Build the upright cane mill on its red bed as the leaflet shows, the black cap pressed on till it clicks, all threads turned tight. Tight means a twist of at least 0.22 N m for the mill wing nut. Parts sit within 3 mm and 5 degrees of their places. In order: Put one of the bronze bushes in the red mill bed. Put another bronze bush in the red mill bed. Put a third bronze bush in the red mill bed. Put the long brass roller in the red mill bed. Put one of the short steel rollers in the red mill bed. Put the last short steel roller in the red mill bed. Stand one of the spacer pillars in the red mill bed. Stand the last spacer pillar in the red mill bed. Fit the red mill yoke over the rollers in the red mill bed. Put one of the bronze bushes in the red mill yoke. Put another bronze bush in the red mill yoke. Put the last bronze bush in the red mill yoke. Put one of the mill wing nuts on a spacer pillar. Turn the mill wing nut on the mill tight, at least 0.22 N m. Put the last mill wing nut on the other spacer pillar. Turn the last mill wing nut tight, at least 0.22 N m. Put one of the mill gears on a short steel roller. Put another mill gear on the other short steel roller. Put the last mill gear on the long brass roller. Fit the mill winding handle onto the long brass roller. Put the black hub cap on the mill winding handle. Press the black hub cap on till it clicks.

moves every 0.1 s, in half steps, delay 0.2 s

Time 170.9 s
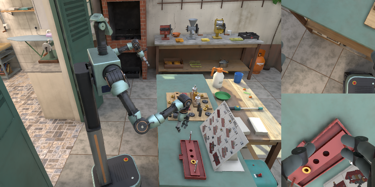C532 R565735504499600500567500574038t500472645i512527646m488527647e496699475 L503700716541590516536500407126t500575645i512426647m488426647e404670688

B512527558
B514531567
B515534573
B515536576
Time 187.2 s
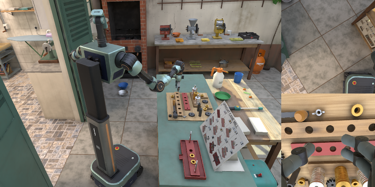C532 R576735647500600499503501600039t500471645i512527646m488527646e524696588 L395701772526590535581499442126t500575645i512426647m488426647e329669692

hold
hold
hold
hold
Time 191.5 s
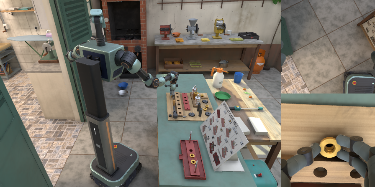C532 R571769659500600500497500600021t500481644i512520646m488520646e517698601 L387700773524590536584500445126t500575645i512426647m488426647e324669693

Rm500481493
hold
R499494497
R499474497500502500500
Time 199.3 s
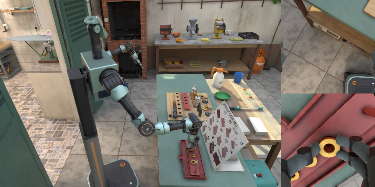C532 R580764482501600501569499572022t500480644i512519646m488519646e502698466 L489700703540590518542500409126t500575645i512426647m488426647e393670668

R498510499
R498506499
hold
hold
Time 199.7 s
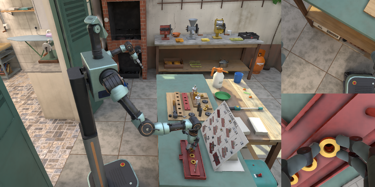C532 R580766482501600501569499572022t500480644i512519646m488519646e501699466 L489700703540590518542500409126t500575645i512426647m488426647e393670668

Rt500516494i500487496m500486495
Rt500506498i500496499m500495499
Rt500499500i500501500m500501500
Rt500498500i500502500m500502500
Rt500497500i500503500m500503500
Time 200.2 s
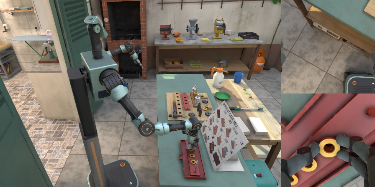C532 R580766482501600501569499572023t500479645i512520646m488520646e501699467 L489700703540590518542500409126t500575645i512426647m488426647e393670668

Rt500497500
Rm500502500
Rt500498500
hold
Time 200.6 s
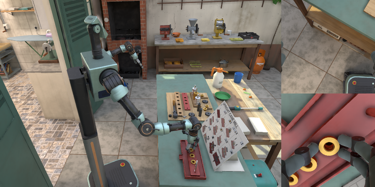C532 R580766482501600501569499572031t500475645i512523646m488524646e501699467 L489700703540590518542500409126t500575645i512426647m488426647e393670668

hold
R498496499
R498490499t500497500i500504500m500504500
R498472499501496498500t500488501i500513500m500513500
R499450497501488498500t500488501i500513500
R503424495500474500500
R507408493499464502500i500505500
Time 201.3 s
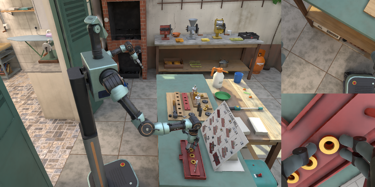C532 R580762482502600501568498574043t500469645i512529646m488530647e501698464 L489700703540590518542500409126t500575645i512426647m488426647e393670668

R515400488499456502500t500498500
R523402482499454502500
R538414470499456502500
R550432463500458500500
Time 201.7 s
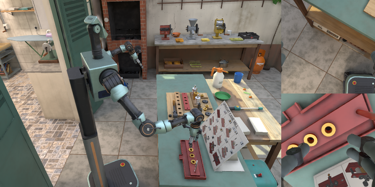C532 R582743481501600501545499589056t500463646i512536646m488536646e506693460 L489700703540590518542500409126t500575645i512426647m488426647e393670668

R548458464500466500500
R538480470500476500500
R521492482500486500500
hold
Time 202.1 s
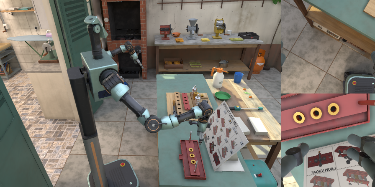C532 R592732474500600501519499598057t500462646i512536646m488536646e515685462 L489700703540590518542500409126t500575645i512426647m488426647e393670668

hold
hold
hold
R498500499 B505502507
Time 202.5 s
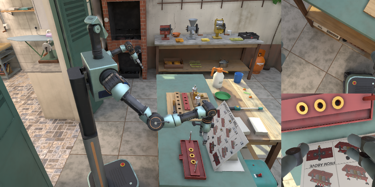C532 R594731472500600501515499599057t500462646i512536646m488536646e515684462 L489700703540590518542500409126t500575645i512426647m488426647e393669668

B513506519
B523510533
B533515546
R503498511497500501500 B540518557
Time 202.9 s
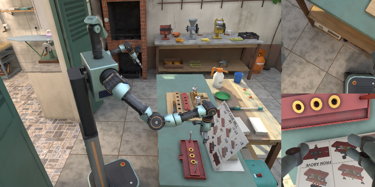C532 R598731480501600501512499599057t500462646i512536646m488536646e522684471 L485699707539590520545500411126t500575645i512426647m488426647e390670670

B546522566
B551524574
B553525576
B553526577
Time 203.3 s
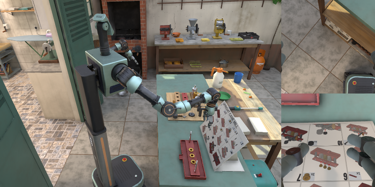C532 R617732528500600500495500600057t500462646i512536646m488536646e545684509 L467700732535590526560500420126t500575645i512426647m488426647e378670679

B551526576
B548524572
B545522567
B538518555
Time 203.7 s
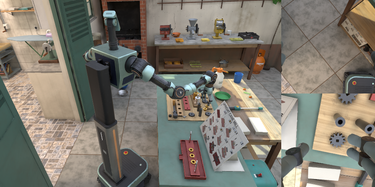C532 R628732584500600500476500597057t500462646i512536646m488536646e559684544 L441700755530590532574500433126t500575645i512426647m488426647e366669685

B532514546
B523510533
B513505519
hold
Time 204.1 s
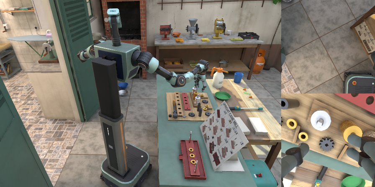C532 R627731638500600500458500591057t500462646i512536646m488536646e568684587 L412700772524590537585499447126t500575645i512426647m488426647e350669689

hold
hold
hold
hold
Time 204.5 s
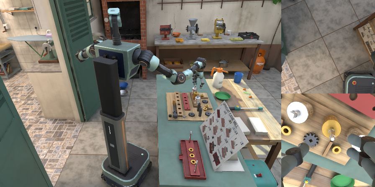C532 R627731643500600500457500590057t500462646i512536646m488536646e568684589 L409700773523590537586500449126t500575645i512426647m488426647e349669689

hold
hold
hold
hold
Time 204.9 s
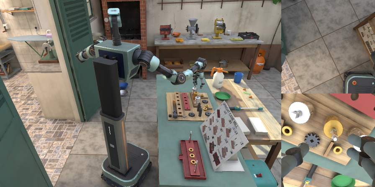C532 R627731643500600500457500590057t500462646i512536646m488536646e568684590 L409700773523590537586499449126t500575645i512426647m488426647e350670689

hold
R494522506
R490546512500498500500
R490562512
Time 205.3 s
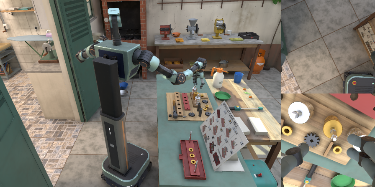C532 R627731643500600500457500590057t500462646i512536646m488536646e568685590 L409700772523590538586500449126t500575645i512426647m488426647e350669689

R495562504500498500500
R497540498
R499514494
hold
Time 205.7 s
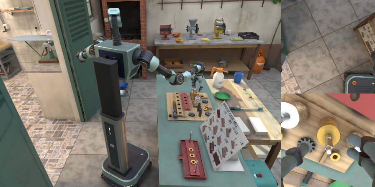C532 R625743645500600500456500590057t500462646i512536646m488536646e565687593 L409700773523590537586500449126t500575645i512426647m488426647e350670689

R499498497
R498502499
R500514500
R500528500
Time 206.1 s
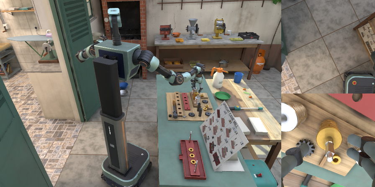C532 R625745645500600500455500590057t500462646i512536646m488536646e565687593 L409700773523590538586500449126t500575645i512426647m488426647e350669689

R499538497
R498538496
R499530497
R498522499
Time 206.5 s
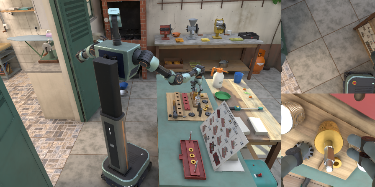C532 R626751645500600500456500590057t500462646i512536646m488536646e564688594 L409700773523590538586500449126t500575645i512426647m488426647e350669689

hold
hold
R499498497
Rt500504500i500496500m500496500
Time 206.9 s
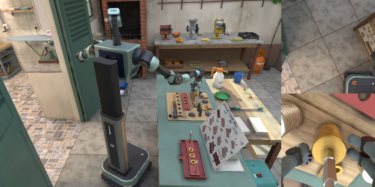C532 R625755645500600500455500590057t500462646i512536646m488536646e563688596 L409700773523590538586500449126t500575645i512426647m488426647e350669689

Rt500512500i500488500m500488500
Rt500512500
Rt500501500i500499500m500499500
Rt500509497i500493498m500494498
Rt500523492i500483495m500484495
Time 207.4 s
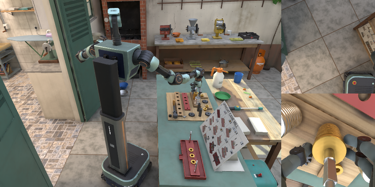C532 R625755645500600500455500590044t500469646i512530647m488530647e563688595 L409700773523590538586500449126t500575645i512426647m488426647e350669689

Rt500535485i500473491m500474491
Rm500474492
Rt500534485i500472491m500473491
Rt500533485
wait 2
R498484499
R497472501498500499500
